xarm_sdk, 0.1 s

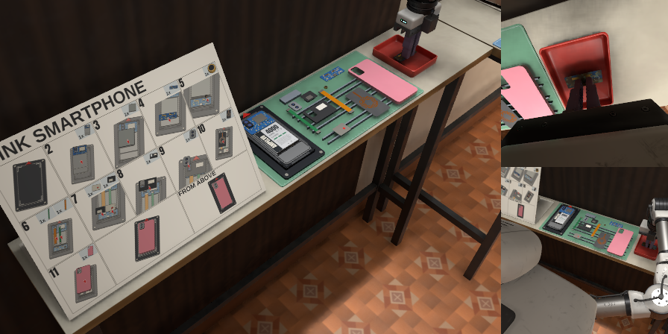R 755 -174 24, 0 0 -100, 9 -100 0, 8. Base. Camera 95 782 783, 55 -40 -74, -58 -81 1
arm.set_servo_cartesian([754.9, -174.4, 24.0, -179.8, 0.1, 5.4])
arm.set_gripper_position(60)
base.move(0.0, 0.0, 0.0)

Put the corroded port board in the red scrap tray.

arm.set_servo_cartesian([754.9, -174.4, 17.0, -179.7, 0.0, 5.5])
arm.set_gripper_position(0)
base.move(0.0, 0.2, 0.0)
